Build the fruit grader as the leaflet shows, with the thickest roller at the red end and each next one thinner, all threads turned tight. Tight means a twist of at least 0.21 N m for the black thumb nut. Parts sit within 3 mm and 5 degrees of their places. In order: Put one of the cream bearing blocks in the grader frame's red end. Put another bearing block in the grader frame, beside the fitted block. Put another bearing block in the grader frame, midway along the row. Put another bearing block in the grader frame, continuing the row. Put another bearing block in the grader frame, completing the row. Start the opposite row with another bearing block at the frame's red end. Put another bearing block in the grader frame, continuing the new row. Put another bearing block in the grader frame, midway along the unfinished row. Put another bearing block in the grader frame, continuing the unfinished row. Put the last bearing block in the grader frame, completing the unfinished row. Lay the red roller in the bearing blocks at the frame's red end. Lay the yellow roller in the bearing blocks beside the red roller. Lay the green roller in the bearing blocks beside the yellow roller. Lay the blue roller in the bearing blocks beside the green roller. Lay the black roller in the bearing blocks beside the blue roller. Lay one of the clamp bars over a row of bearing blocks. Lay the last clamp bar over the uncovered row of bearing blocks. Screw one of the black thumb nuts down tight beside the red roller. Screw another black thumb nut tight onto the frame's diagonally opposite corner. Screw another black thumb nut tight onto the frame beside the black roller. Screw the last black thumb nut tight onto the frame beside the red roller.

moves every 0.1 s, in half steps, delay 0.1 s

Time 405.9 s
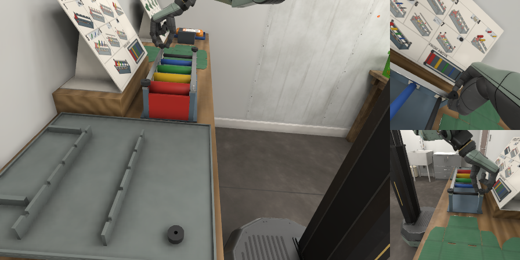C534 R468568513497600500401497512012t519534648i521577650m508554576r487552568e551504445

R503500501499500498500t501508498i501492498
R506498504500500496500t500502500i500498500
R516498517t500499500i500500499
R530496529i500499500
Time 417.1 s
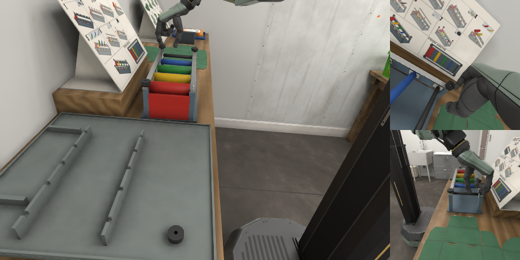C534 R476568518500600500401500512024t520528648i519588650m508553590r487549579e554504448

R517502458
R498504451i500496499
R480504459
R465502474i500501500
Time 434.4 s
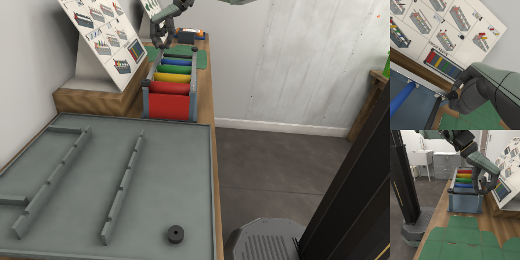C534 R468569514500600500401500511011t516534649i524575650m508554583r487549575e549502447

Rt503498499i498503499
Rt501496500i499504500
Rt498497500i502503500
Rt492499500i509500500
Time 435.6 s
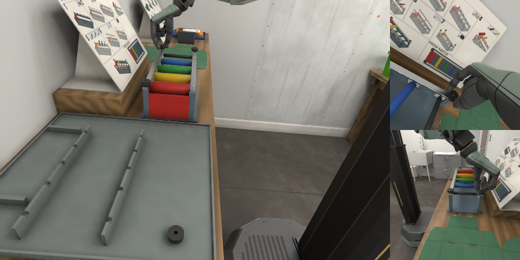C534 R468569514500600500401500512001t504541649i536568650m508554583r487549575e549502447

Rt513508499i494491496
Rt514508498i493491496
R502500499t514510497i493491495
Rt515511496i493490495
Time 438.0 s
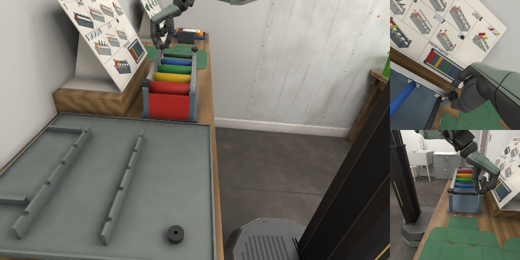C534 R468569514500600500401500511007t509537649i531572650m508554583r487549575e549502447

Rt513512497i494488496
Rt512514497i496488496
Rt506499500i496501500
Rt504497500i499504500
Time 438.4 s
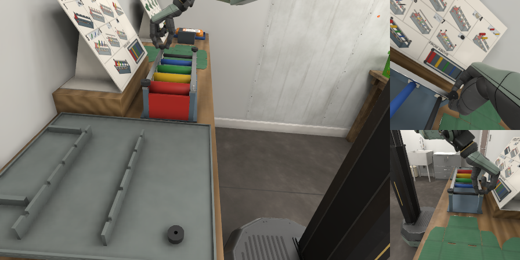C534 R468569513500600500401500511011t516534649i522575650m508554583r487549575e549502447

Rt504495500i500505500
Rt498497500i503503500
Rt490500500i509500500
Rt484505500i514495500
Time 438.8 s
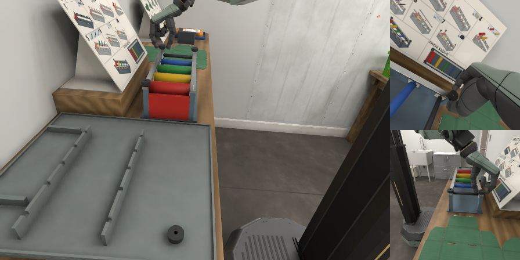C534 R468569514500600500401500511018t518529649i523580650m508554583r487549575e549502447

Rt485509500i515491500
Rt492510499i508491499
Rt502511499i500490498
Rt509513499i493487497
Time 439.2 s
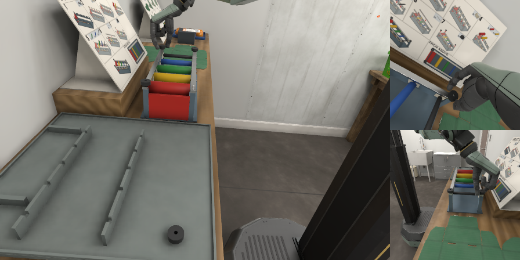C534 R468569514500600500401500511004t502539648i539570650m508554583r487549575e549502447

Rt511512499i493487496
Rt512508500i494491497
Rt512507499i494492496
Rt513507499i493492496
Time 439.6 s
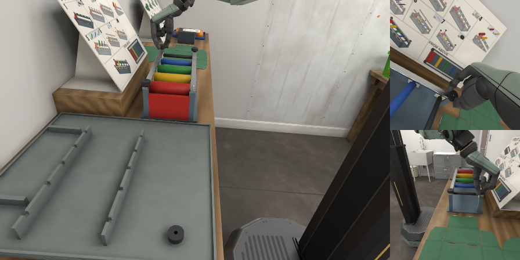C534 R468569514500600500401500511001t504541649i536568650m508554583r487549575e549502447

Rt514508498i493492496
Rt516508498i493492496
Rt517509497i493491496
Rt517510497i493490496
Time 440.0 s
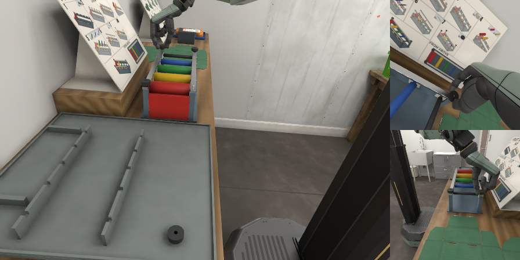C534 R468569513500600500401500511006t506538648i530571650m508554583r487549575e549502447

Rt517512497i494489496
Ri496489496
Rt512509498i498492497
Rt511501500i499501499
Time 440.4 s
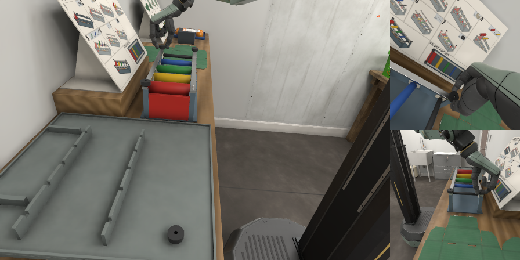C534 R467569513500600499401500510010t509535648i522574650m508554583r487549575e549502447

Rt510495501i499506500
hold
R501500502t504497500
hold
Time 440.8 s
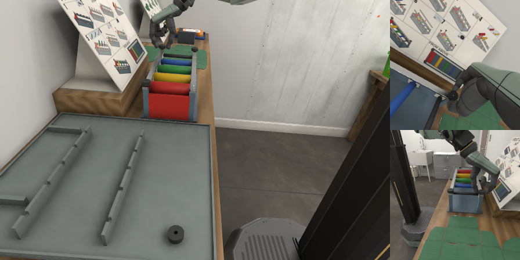C534 R468569514500600500401500511018t519530649i521580650m508554583r487549575e549502447

hold
hold
Rt500501500i499501500m500500502r500500502
Ri499502500m500500503r500499505
hold
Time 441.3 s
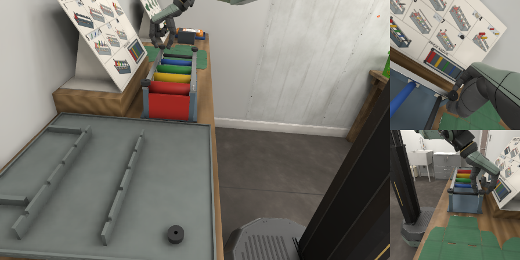C534 R468569514500600500401500511019t520529648i521580650m508554584r487549576e549502447

Rt500502500i500497500m500499505
Rt500504500
Ri500496500
Rt499504500i500496500
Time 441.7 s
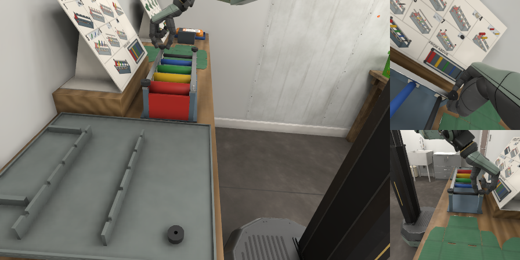C534 R468569514500600500401500511015t520532648i521579650m508553590r487548580e549502447

Rt500502499i500497499
Rt501512497i502487496m500500497r500500497
Rt502522494i504478493m500499496r500500496
Rt502525492i504476491
R500498500500506500500t502525492i504476492m500500496r500500497
R500498500500520500500t502525492m500500496r500500497
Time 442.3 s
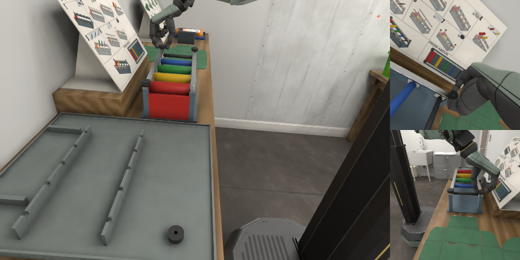C534 R468569514500600500401500512011t520534648i521576649m508552586r487548576e549502447

R500498500500532500500m500500496r500500497
R501498497500536500500m500500496r500501497
R501500497503536501500t504525492m500500496r500501497
R500500500502536499500
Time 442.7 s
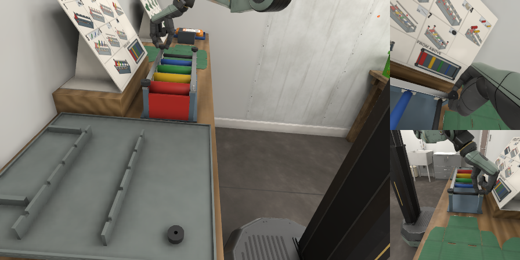C534 R468569513500600499406500535010t516535648i522575650m508552580r487549572e551509441

R501498502500536500500t508525492m500500497r500501497
R501498502500534500500
R502498499502532499500t511525492m500501498r500501498
R502498499502532499500
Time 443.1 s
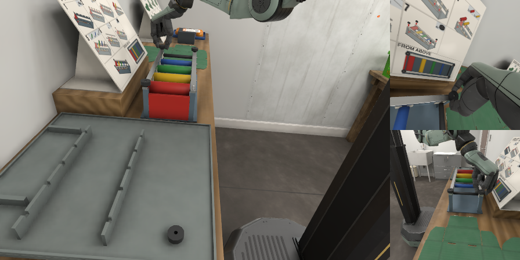C534 R468569514499600500419500559009t513535647i522574649m508552577r487550569e552514435

R502498499500530500500t513525492m500501499r500501499
R502498499499528498500
R502498499501524497500t516525493
R502498499502516499500
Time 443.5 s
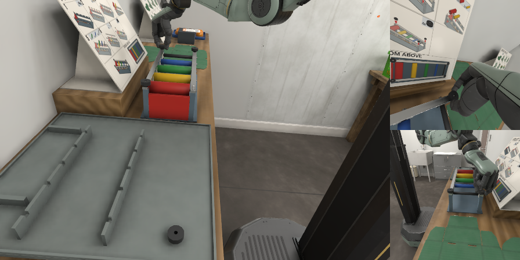C534 R468569514499600500433500574009t512535647i523574650m508554576r487551568e551516432

R502498499500510500500t517525492
R502500499499508498500
R502500499499510498500t518525492
R502498499500510500500
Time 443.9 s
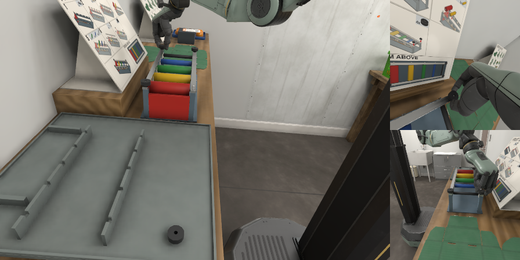C534 R468569514500600500438500579009t512536647i523575650m508554576r487551568e550516431

R502498499500510500500t519526492
R502500499500514500500
R502498499500516500500
Rt519526491i501479492
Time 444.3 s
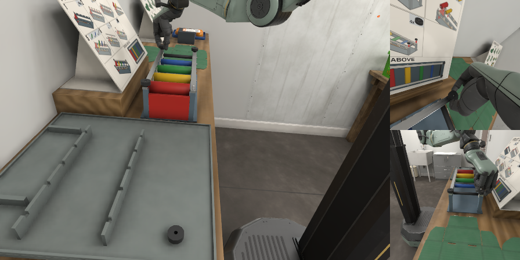C534 R468569514499600500445500583010t514535648i523575650m508554576r487551568e549517430

hold
hold
Rt510515496i502488496
Rt499502500i501498500
Rt498500500i501500500
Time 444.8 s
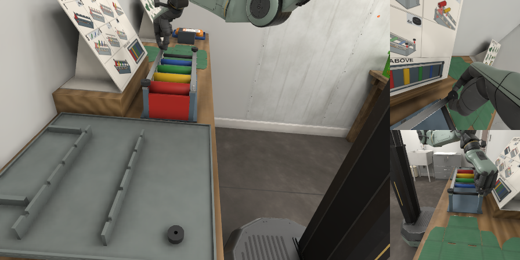C534 R468569514499600500446500584011t516535648i521576650m508554576r487551568e549517430

Rt499499500
Ri500500499
Rt501499500
Rt501496500i500503500
Rt501495499i500504500
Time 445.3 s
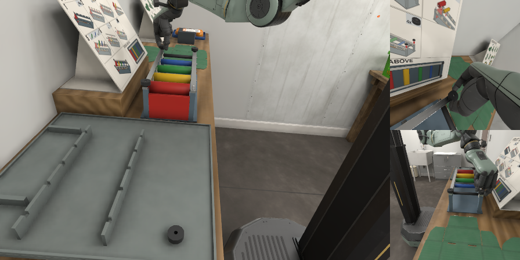C534 R468569514499600500447500585014t514533648i522578649m508554576r487551568e549517430

Rt501497499
R499500498t501499500i499501500m500499504r500499503
Rt503500501i499501500m500498508r500498507
Rt504501501m500498509r500497508
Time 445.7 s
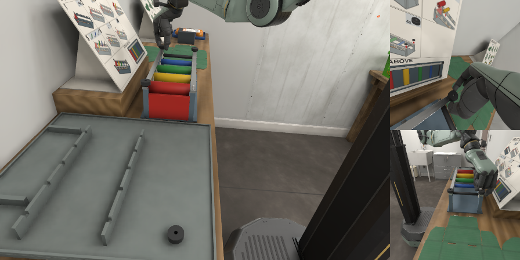C534 R468569514499600500447500585019t515529647i522582649m508553577r487551568e549517430

Ri499501501m500500508r500498507
Rm499501505r500499505
Ri499500500m500500503
R500500500500488500500t501498500i500501499m500501502r500500502
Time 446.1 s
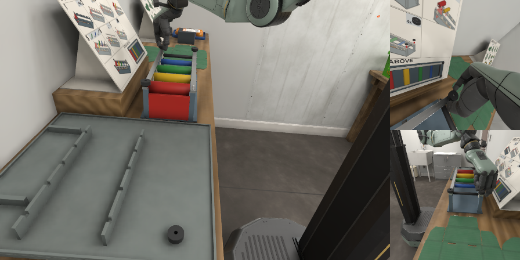C534 R468569514499600500447500585019t519530648i520583650m508552587r487548578e549517430

R500500500500466500500
R500500500500448500500
R501498502500442500500i499501500
R501498502500442500500
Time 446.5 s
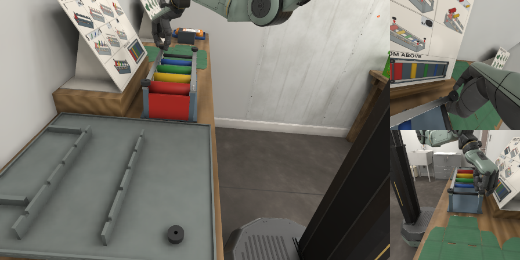C534 R468569513500600500429500571021t519528648i520584649m508553589r487548580e551516432

R501500502500442500500
R500500500498442501500
R502500499498444501500
R503498501499452503500
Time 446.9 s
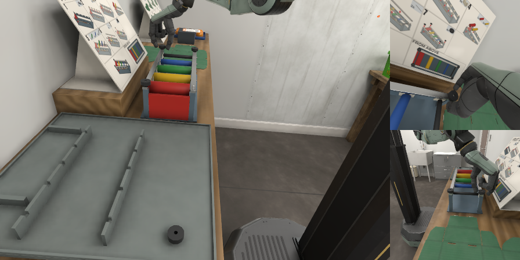C534 R468569514501600501406500533022t520528648i520584650m508553589r487548580e551509440

R500498500499474503500
hold
hold
hold
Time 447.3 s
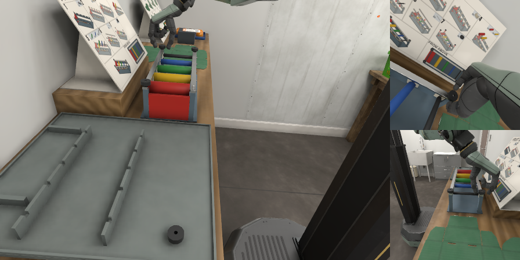C534 R468569514499600500401499512022t520528648i520584650m508553589r487548580e550502446

Rt500502500i500499500
Rt500504500i500497500
hold
Rt500504500i501497500
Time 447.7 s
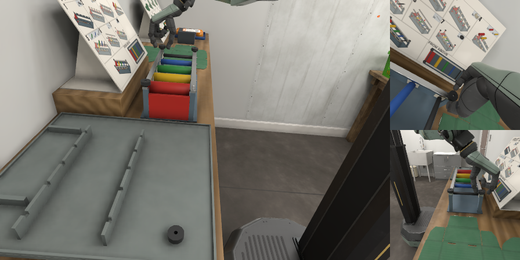C534 R468569514499600500401499512019t520530648i520583650m508553589r487548580e550502446

Rt500503500i501497500
Rt500498500i500497500
Rt500498500i500497500
Ri500497500
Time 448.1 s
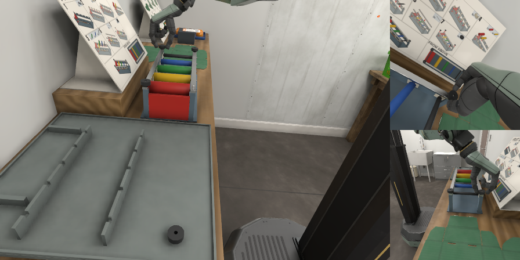C534 R468569514499600500401499512016t520532649i521580650m508553589r487548580e550502446

Ri500497500
Ri500497500
Ri500496500
Rt500505499i500496499
Rt501514497i502489496m500500497r500501497
R502500499t501517496i502485495m500500496r500500496
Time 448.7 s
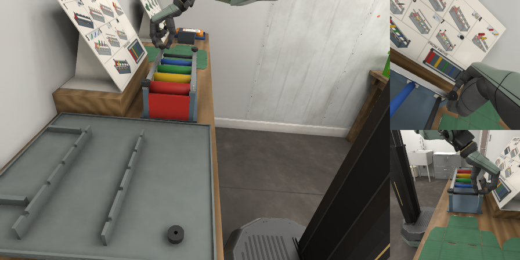C534 R468569514499600500401499512014t519531648i521576650m508553589r487548579e550502446

R502498499500504500500t501510498i501491497
R502498499500518500500t501510498i501490498m500500496r500500497
R500498500500532500500m500500496r500500497
R500498500500536500500t503510498m500500496r500500497
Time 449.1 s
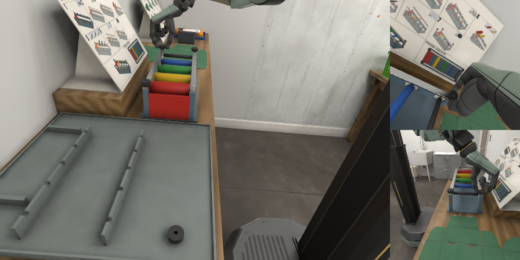C534 R468569514499600500402499521012t518533648i521576650m508553584r487548575e550505444

R501500502500536500500t504513497i502487496m500500496r500501497
R503500501502536499500t506516496i502484495m500500496r500501497
R503500501502536499500t508519495i503482494r500501497
R501500497499536498500t507521494i503480493m500500497r500501497
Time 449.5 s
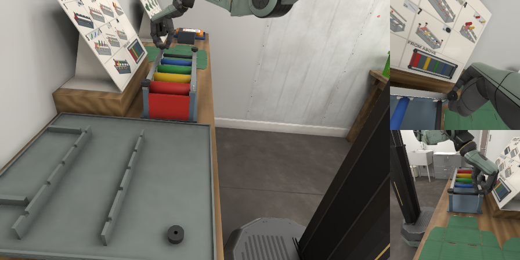C534 R468569514499600500412499547012t516533648i521575650m508553579r487549571e552512438

R500500496499534498500t508523493i504478492m500501497
R501500497502532499500t509524493i504477491r500501498
R501500497502530499500r500502499
R501498497500528500500
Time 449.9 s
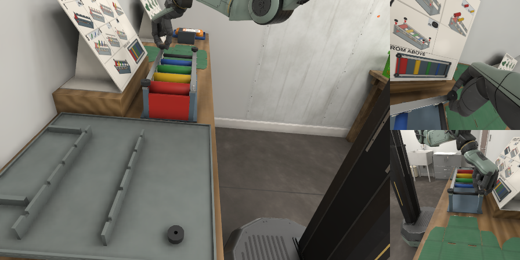C534 R468569514499600500426499568011t515534648i523574649m509554576r487551568e551516433

R501498497499526498500
R501500497499524498500t512524493
R501500497500520500500
R501498497502518499500
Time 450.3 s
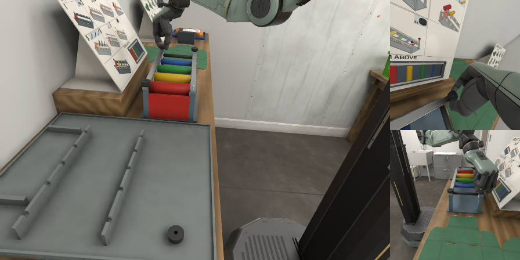C534 R468569514499600500440500580010t513535648i523574649m509554576r487552568e550516431

R502498499501516497500t515524492i501479492
hold
hold
Rt516524492
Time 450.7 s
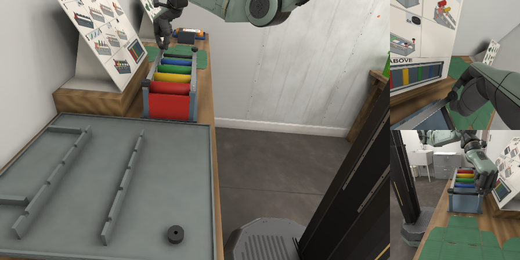C534 R468569514500600501447499585010t513535647i522574649m509554575r487552568e549516430

hold
Rt511515496i501487496
Rt501503500i500498500
Rt499500500i500501500
Rt500499500
hold
Rt501499500i500500499
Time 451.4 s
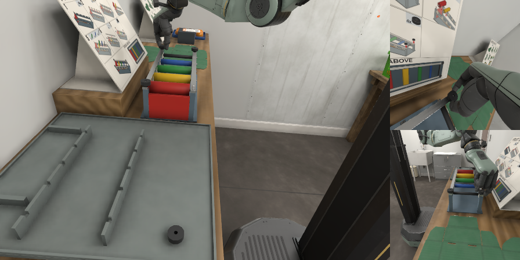C534 R468569514500600501447499585014t512533648i522577650m509554575r487552568e549516430

Rt501497500i500502500
hold
hold
R499500498
hold
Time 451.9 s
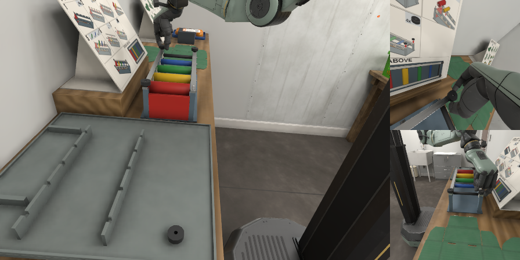C534 R468569514500600501447500585017t513530648i522579650m509554575r487552568e549516430

hold
R500500500500476500500t500499500
R500500500498450501500t503498501i499503500m500499506r500498505
R502500499498442501500t504498501i498504500m500499507r500499506
R501498502500442500500t504499501m500500507r500499506
